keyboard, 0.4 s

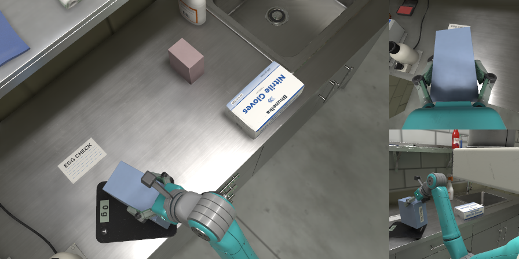R -154 889 198, -68 65 34, 50 7 86, 82. Camera 1985, -4 93 37, 100 4 0

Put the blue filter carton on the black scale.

> a18 f11 s6 i2 q4 l4 x9
